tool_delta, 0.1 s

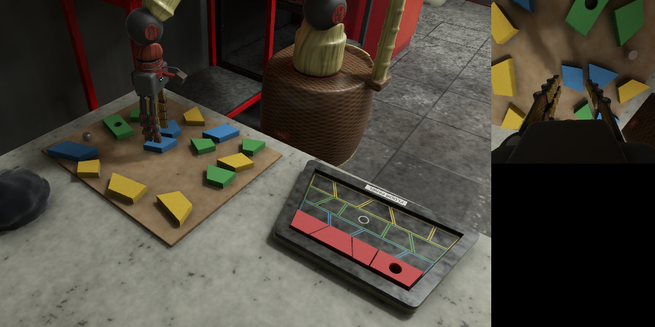R -222 634 906, 0 100 -1, 28 1 96, 57. Base. Camera 709, 1 64 77, 100 -2 0

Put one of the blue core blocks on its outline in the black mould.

R502501504499501499500 B500500500
